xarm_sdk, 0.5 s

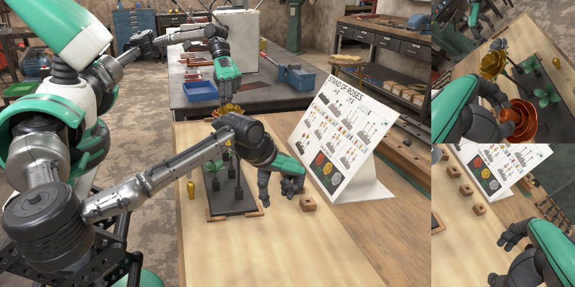R 549 -302 165, 1 0 -100, 90 44 1, 43, tips 15 18 125, 24 76 126, 6 76 125, -10 41 66, -21 39 60. L 496 124 245, 1 1 -100, -16 99 0, 16, tips 16 -31 124, 23 -63 125, 7 -61 125, -10 -43 56, -22 -42 51. Base. Camera 360 -895 598, 9 89 -44, 99 -12 -4
right.set_servo_cartesian([549.4, -302.0, 165.3, 179.6, 0.1, 115.9])
right.set_gripper_position(383)
right.move_thumb(15.4, 17.5, 124.7)
right.move_index(23.7, 76.0, 125.9)
right.move_middle(6.0, 75.6, 125.4)
right.move_ring(-10.2, 40.6, 65.9)
right.move_little(-21.2, 39.2, 59.6)
left.set_servo_cartesian([495.7, 124.0, 244.6, 179.7, 0.9, -171.1])
left.set_gripper_position(143)
left.move_thumb(15.8, -30.7, 124.3)
left.move_index(23.5, -62.8, 125.1)
left.move_middle(6.7, -60.9, 125.1)
left.move_ring(-10.0, -42.6, 55.7)
left.move_little(-21.9, -41.8, 50.7)
base.move(0.0, 0.0, 0.0)

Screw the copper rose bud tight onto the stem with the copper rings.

right.set_servo_cartesian([549.1, -302.1, 165.1, 179.6, 0.0, 115.9])
right.set_gripper_position(382)
right.move_thumb(15.3, 17.4, 124.7)
right.move_index(23.7, 75.2, 125.9)
right.move_middle(6.0, 75.7, 125.4)
right.move_ring(-10.3, 40.7, 65.6)
right.move_little(-20.8, 39.3, 59.7)
left.set_servo_cartesian([494.6, 122.4, 244.9, 179.5, 0.3, -228.7])
left.set_gripper_position(7)
left.move_thumb(14.9, -45.7, 119.6)
left.move_index(22.4, -56.0, 123.1)
left.move_middle(6.3, -53.4, 122.1)
left.move_ring(-10.1, -42.7, 55.6)
left.move_little(-21.2, -41.0, 51.2)
base.move(-0.1, 0.0, 0.0)
